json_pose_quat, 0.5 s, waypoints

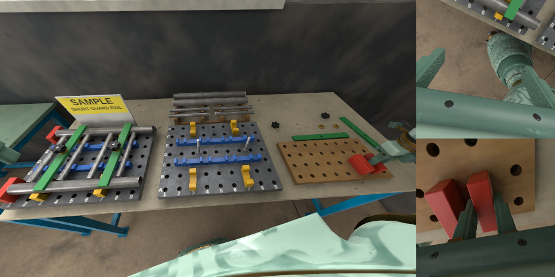R 236 -735 34, 1 0 -100, -20 -98 0, 24. L 347 332 327, 0 -1 -100, 0 -100 1, 110. Base. Head -15 51. Camera 140 -20 525, 61 -16 -77, -26 -97 0
{"right": {"position": [0.236, -0.735, 0.034], "rotation": [0.001, 0.995, -0.101, 0.004], "gripper": 0.024}, "left": {"position": [0.347, 0.332, 0.327], "rotation": [0.004, 1.000, 0.001, -0.001], "gripper": 0.110}, "base": [0.000, 0.000, 0.000], "head": [-0.261, 0.883]}

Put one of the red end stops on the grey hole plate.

{"right": {"position": [0.238, -0.726, 0.104], "rotation": [0.001, 0.995, -0.097, 0.004], "gripper": 0.000}, "left": {"rotation": [0.000, 1.000, 0.002, 0.000]}}
